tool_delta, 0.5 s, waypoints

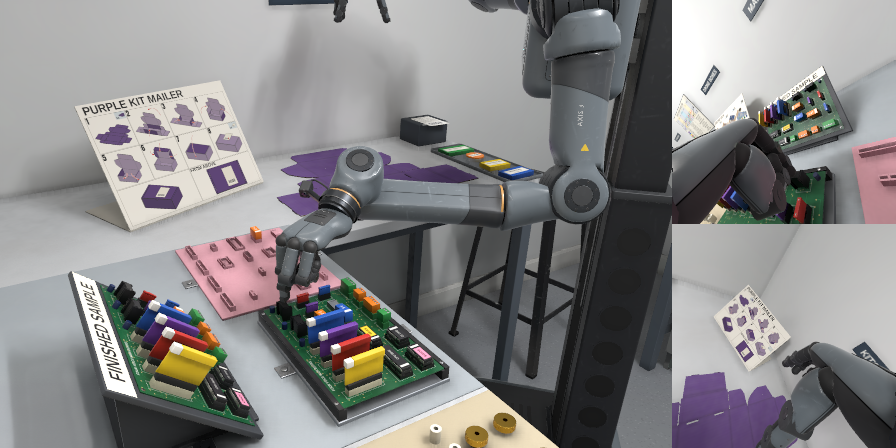R 63 103 1461, 0 100 0, -96 0 28, 96, tips 17 -13 122, 29 106 123, 6 107 125, -18 107 121. L -68 427 713, -23 91 -34, 46 41 79, 0, tips 23 -44 81, 23 -44 123, 6 -44 75, -13 -40 67. Base. Camera 1342, 0 41 91, 100 0 0

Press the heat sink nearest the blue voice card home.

R499500500500500500500 L500498495500500500500t500500500i500496502m500500500r500500500 B500500500
